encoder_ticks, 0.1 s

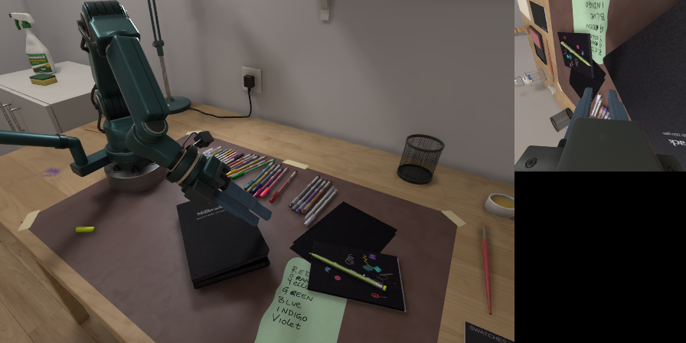R joints 21 35 99 72 38 -3, 399 -22 75, 62 39 -68, -71 -10 -70, 24. Camera 626 -341 434, -48 68 -56, 82 57 -2
2290,2446,3172,2871,2481,2009,24

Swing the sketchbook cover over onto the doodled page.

2300,2424,3266,3083,2412,2094,24
